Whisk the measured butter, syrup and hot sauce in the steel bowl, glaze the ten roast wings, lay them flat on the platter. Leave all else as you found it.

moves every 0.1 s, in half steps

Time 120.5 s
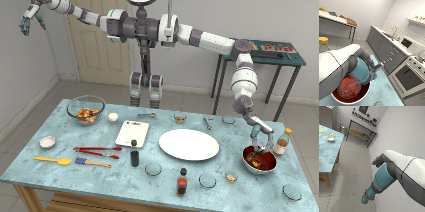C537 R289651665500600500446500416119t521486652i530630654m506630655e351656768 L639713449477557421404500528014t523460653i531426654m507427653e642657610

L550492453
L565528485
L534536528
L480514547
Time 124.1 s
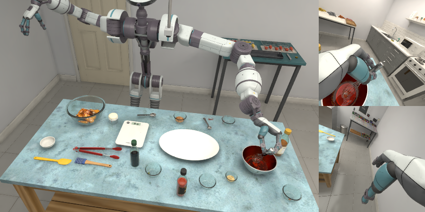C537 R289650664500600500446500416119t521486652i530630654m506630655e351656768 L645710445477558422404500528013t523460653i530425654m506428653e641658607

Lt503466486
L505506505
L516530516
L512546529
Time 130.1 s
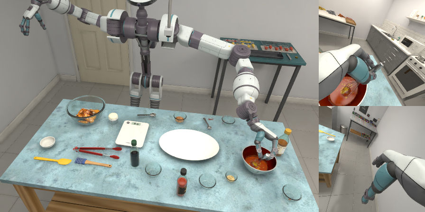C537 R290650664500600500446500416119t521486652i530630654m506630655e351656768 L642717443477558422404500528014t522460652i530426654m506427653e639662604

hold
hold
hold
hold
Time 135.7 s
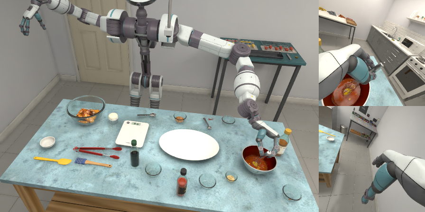C537 R289651664500600500446500416119t521486652i530630654m506630655e351656768 L647716445477558422404500528014t521460652i530426654m506426654e641661607

L463502513e505486505
L458500516
L502502502
L523494493
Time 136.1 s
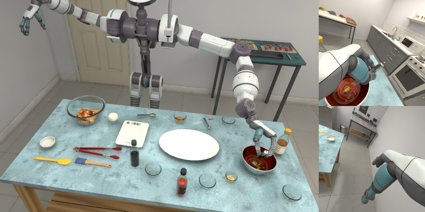C537 R289651664500600500446500416119t521486652i530630654m506630655e351656768 L642716446477558421404500528014t521460652i530426654m506426654e641660607

Lt504466486
hold
hold
hold
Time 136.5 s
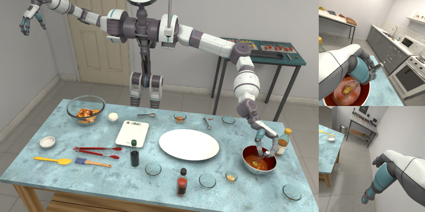C537 R290650664500600500446500416119t521486652i530630654m506630655e351656768 L643717446477558422404500528014t521460652i530426654m506427654e641660607

hold
L500498500
L502498502
L503496504
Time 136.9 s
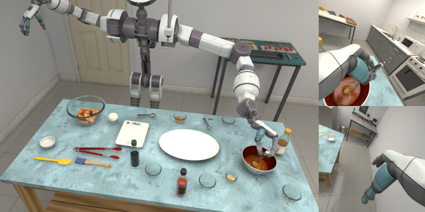C537 R289650664500600500446500416119t521486652i530630654m506630655e351656768 L643716447477558422404500528014t521460652i530426654m506427654e641660607

hold
hold
hold
hold
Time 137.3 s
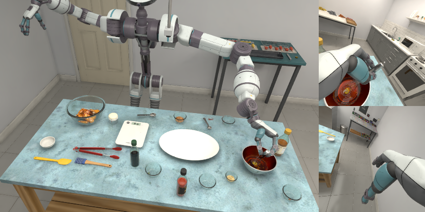C537 R289650664500600500446500416119t521486652i530630654m506630655e351656768 L643716447477558422404500528014t521460652i530426654m506427654e641659607

L502500500
hold
hold
hold
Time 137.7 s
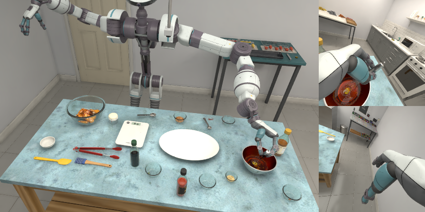C537 R290650664500600500446500416119t521486652i530630654m506630655e351656768 L644716447477558422404500528014t521460652i530426654m506427654e641659607

hold
hold
hold
hold
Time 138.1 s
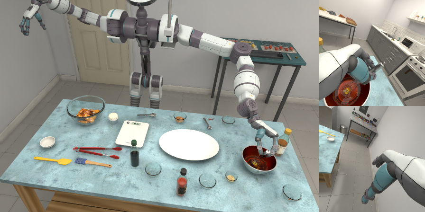C537 R289650664500600500446500416119t521486652i530630654m506630655e351656768 L644716447477558422404500528014t521460652i530426654m506427654e641659607

L502500502
L517500506
L524502513
L486502528
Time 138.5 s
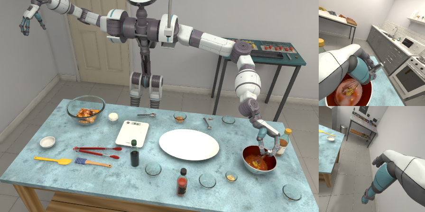C537 R289650664500600500446500416119t521486652i530630654m506630655e351656768 L647716448477558422404500528014t521460652i530426654m506426654e642658609

L439502529
L448500475
L497498422
L552502454
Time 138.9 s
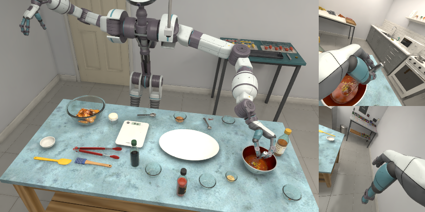C537 R289651665500600500446500416119t521486652i530630654m506630655e351656768 L640716442477558422404500528014t521460652i530426654m506427654e640662605

L571504530t505466486
L516498572
L439494555
L432496477
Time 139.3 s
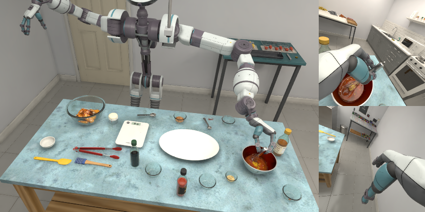C537 R290650665500600500446500416119t521486652i530630654m506630655e351656768 L640716452477557421404500528014t521460652i530426654m506427654e643657611

L486500415e465550436
L547508447
L572506526
L521500574
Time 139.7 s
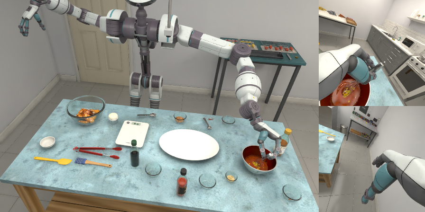C537 R289651661500600500446501416119t521486652i530630654m506630655e351656768 L648718447477558422404500528014t522460652i530426654m506427653e641660607

L440492559
L431494479
L484502415
L547508445
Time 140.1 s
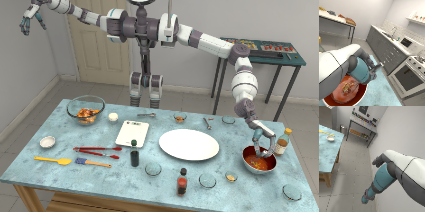C537 R289651665501600500446500416119t521486652i530630654m506630655e351656769 L640716443477558422404500528014t522460652i530426654m506427653e640662605

L572510524
L520496572
L440490559
L431494481t504469488i499519492m501511495e486520472
